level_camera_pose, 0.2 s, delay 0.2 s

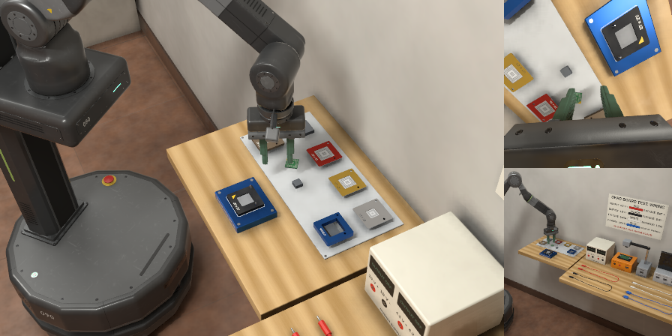R 0 990 969, 0 100 0, -100 0 0, 40. Camera 1054, -4 72 69, 100 5 0
R500747492500600500400500500040

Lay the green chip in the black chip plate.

R508755501500600500402500521040
